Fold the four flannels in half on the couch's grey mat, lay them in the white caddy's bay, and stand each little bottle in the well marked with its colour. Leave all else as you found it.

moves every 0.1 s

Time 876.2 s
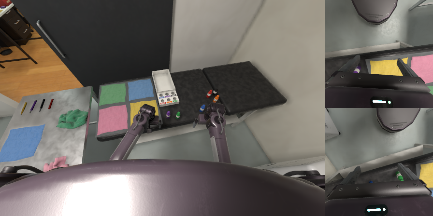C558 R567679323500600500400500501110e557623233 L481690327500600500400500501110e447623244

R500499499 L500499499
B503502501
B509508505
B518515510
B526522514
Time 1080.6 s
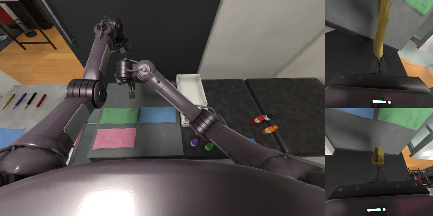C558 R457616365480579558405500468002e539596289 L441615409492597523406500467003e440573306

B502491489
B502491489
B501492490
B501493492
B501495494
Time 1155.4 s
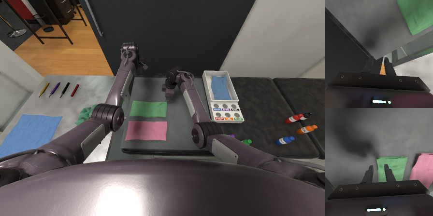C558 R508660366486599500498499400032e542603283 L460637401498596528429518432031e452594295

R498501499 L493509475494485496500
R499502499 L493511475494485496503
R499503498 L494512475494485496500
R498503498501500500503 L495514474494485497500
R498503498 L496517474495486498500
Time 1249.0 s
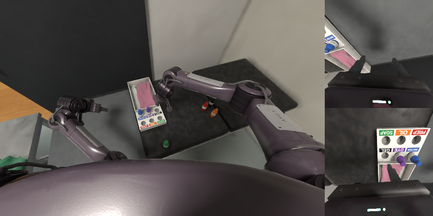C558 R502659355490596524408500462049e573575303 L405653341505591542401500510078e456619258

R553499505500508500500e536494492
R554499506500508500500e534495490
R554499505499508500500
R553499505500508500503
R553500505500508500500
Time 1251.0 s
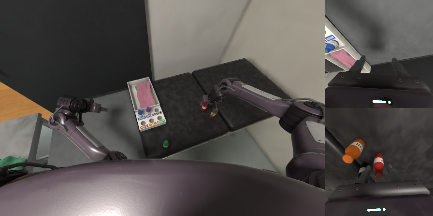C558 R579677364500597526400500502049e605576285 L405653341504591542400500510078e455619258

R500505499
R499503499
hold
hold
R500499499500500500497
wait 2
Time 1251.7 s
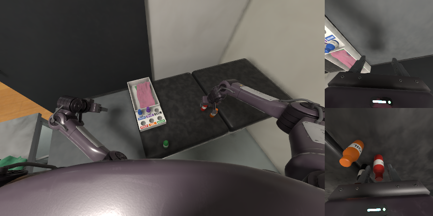C558 R579680364500597526400500502049e604577285 L405653341504591542400500510078e455619258

hold
hold
R500499499500500500497
hold
R499498499500500500497
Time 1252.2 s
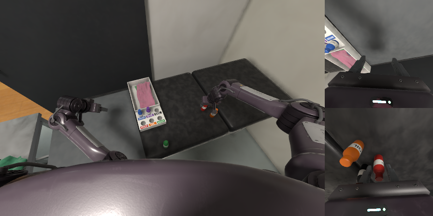C558 R579680364500597526400500502040e604577285 L405653341504591542400500510078e455619258

hold
R500499499500500500497
hold
R500499499500500500497
hold
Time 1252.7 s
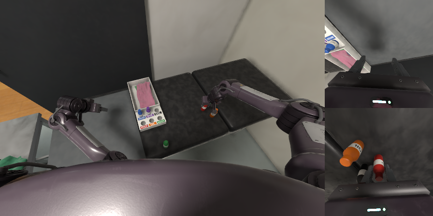C558 R579679364500597526400500502034e604577285 L405653341504591542400500510078e455619258

R499499499500500500497
hold
R499499499501500500497
hold
hold
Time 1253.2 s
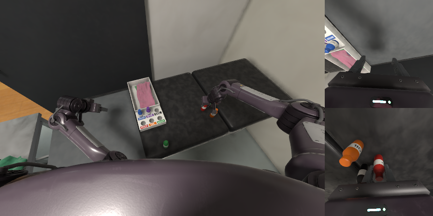C558 R578679364500597526400499502031e605577285 L405653341504591542400500510078e455619258

R500499499500500500497
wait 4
R499499499
hold
hold
R498497499
R498495499
R499491499
R497487498e501492504
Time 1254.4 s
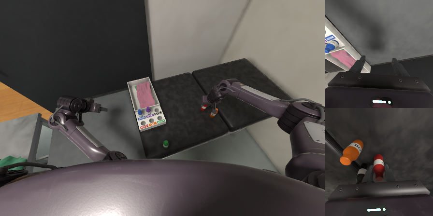C558 R578678364500597526400500502031e605576284 L405653341504591542400500510078e455619258

R494482497500499500500e502491503
R490480496500498500500
R485479494500497500500
R479480493500496500500
R473483492500496500500
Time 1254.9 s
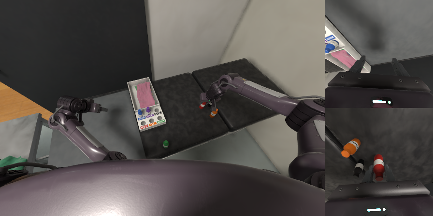C558 R571668362499597526400499497031e608572284 L405653341504591542400500510078e455619258

R468486490500495499500
R462490488500494500500
R458494487500494500500e488501511
R456497486500494500500
R454498486500493500500
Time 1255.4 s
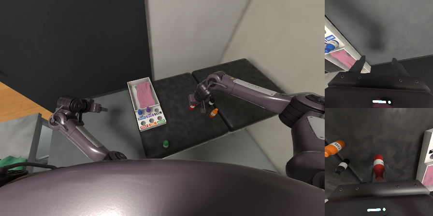C558 R552663357497597526401500488031e603572288 L405653341504591542400500510078e455619258

R454499485500493500500
R453499485500493500500
R453499485500493500500
R453499485500493500500e474504514
R453499485500493500500e472503514
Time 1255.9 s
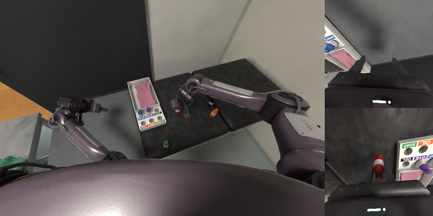C558 R524663348493597525404500473031e591576295 L405653341504591542400500510078e455619258

R454499486500493500500e470505513
R454500485500493500500e468506511
R454499485500493500500e467506509
R454499485500493501500e465505508
R454499485500493501500e464504507
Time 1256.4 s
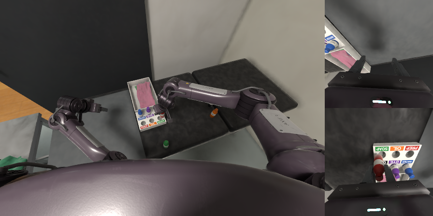C558 R498663340490597524408500460031e574579301 L405653341504591542400500510078e456619258

R456499486500493500500e463503505
R458500486500493500500e464502503
R462502487500494500500
R467504489500495500500
R473506491500496501500
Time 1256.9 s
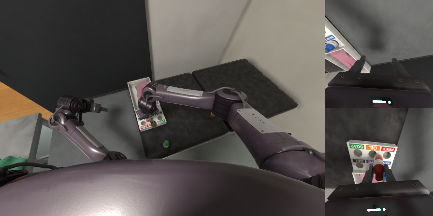C558 R477664334488597522413500450031e555581302 L405653341505591542400500510078e456619258

R480506493501497501500
R488506495501497500500
R493506496
R496504498
R499502499
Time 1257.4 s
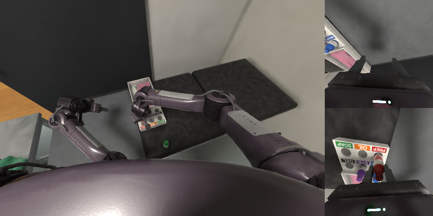C558 R468668331486597522416500446031e548583301 L405653341504591542400500510078e456619258

R500500499
hold
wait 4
R502499499
R503499499
hold
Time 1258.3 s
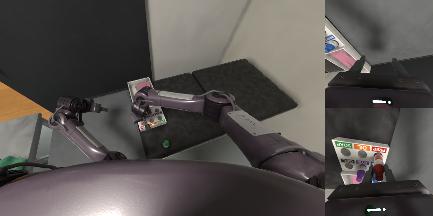C558 R468669331486597522416500446031e549583300 L405653341505591542400500510078e456619258

hold
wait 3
R502500499
R502501499
R502502499
R502503499
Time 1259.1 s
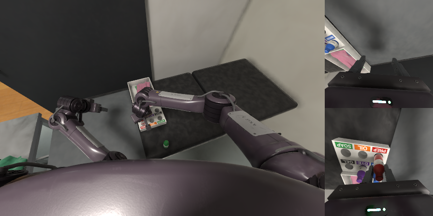C558 R468670331486597522416500446031e549583300 L405653341504591542400500510078e456619258

R501505499
R501506499
R501506498
R501507498
R501509499
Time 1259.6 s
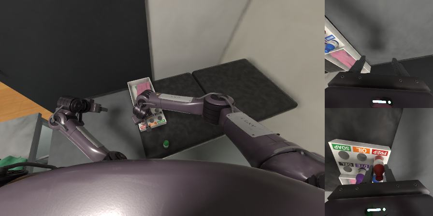C558 R468674331486597522416500446031e548585299 L405653341504591542400500510078e456619258

R501509499
R500507499
R501506499
R501504499
R501501499
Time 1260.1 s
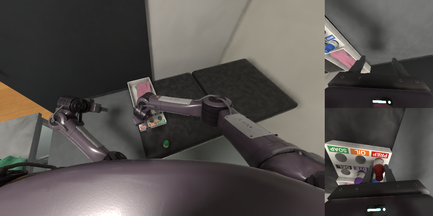C558 R468678331486596522416500446031e547586298 L405653341504591542400500510078e456619258

hold
hold
R501501499500500500512
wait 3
R501500499
hold
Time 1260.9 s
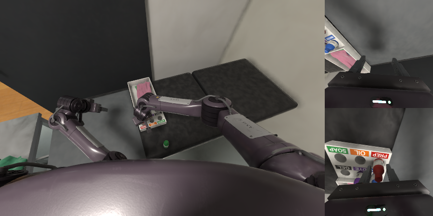C558 R468678331486597522416500446043e547586298 L405653341505591542400500510078e456619258

hold
hold
R501496499
R501494500
R501490500e500494504
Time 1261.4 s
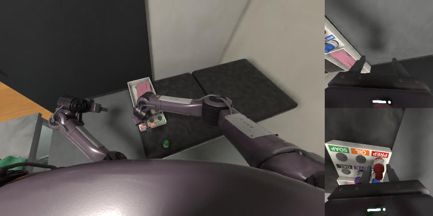C558 R468676331486597522416500446043e548586299 L405653341505591542400500510078e456619258

R501486499e501492505
R502482499
R502479499
R505478500500501500500
R509477502500502500503
